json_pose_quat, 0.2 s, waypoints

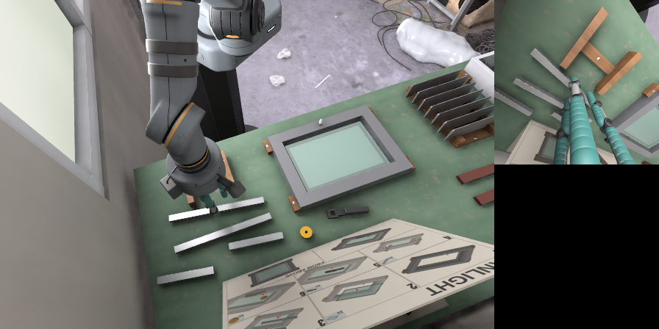R 371 -377 49, 0 1 -100, -78 62 0, 43. Base. Camera 640 -485 661, -39 33 -86, 75 66 -9
{"arm": {"position": [0.371, -0.377, 0.049], "rotation": [0.001, -0.434, 0.901, 0.002], "gripper": 0.043}, "base": [0.000, 0.000, 0.000]}

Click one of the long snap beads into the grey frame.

{"arm": {"position": [0.371, -0.377, 0.042], "rotation": [0.001, -0.434, 0.901, 0.001]}, "base": [0.000, 0.000, 0.001]}
